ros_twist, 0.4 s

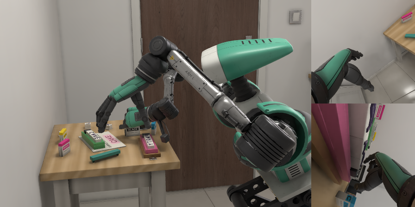R 537 -224 41, 14 -87 -47, 99 15 0, 52, tips 15 1 124, 14 93 125, 6 43 74, -10 41 66, -21 39 59. L 547 282 200, 0 1 -100, -100 1 0, 96, tips 15 12 123, 21 -106 124, 4 -106 125, -13 -107 122, -28 -104 102. Camera 508 1273 501, -4 -97 -24, -100 5 -3

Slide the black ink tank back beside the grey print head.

right_twist: {linear: {x: 0.000, y: -0.001, z: 0.068}, angular: {x: 0.13, y: 0.02, z: 0.00}}
right_gripper: {position: 0.051}
right_thumb: {thumb_x: 0.000, thumb_y: 0.000, thumb_z: 0.000}
right_index: {index_x: 0.000, index_y: 0.000, index_z: 0.000}
right_middle: {middle_x: 0.000, middle_y: 0.000, middle_z: 0.000}
right_ring: {ring_x: 0.000, ring_y: 0.000, ring_z: 0.000}
right_little: {little_x: 0.000, little_y: 0.000, little_z: 0.000}
left_twist: {linear: {x: 0.000, y: 0.000, z: 0.000}, angular: {x: 0.00, y: 0.00, z: 0.00}}
left_gripper: {position: 0.096}
left_thumb: {thumb_x: 0.000, thumb_y: 0.000, thumb_z: 0.000}
left_index: {index_x: 0.000, index_y: 0.000, index_z: 0.000}
left_middle: {middle_x: 0.000, middle_y: 0.000, middle_z: 0.000}
left_ring: {ring_x: 0.000, ring_y: 0.000, ring_z: 0.000}
left_little: {little_x: 0.000, little_y: 0.000, little_z: 0.000}
